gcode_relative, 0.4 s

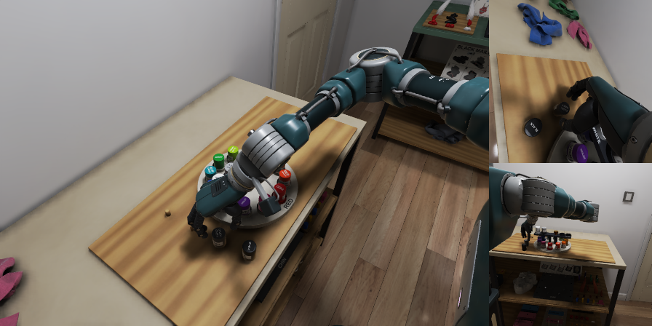R 482 46 71, 0 0 -100, 70 71 0, 49, tips 15 15 124, 24 78 126, 7 79 125, -10 40 66, -21 39 60. Base. Camera 233 289 609, 42 -57 -71, -82 -58 -1

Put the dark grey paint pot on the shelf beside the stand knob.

G91 G1 X0.2 Y0.1 Z-3.0 A0.0 B0.0 C0.0 S46.1
M100 (thumb) 0.0 3.0 0.0
M100 (index) 0.0 -3.5 0.0
M100 (middle) 0.0 -3.0 0.0
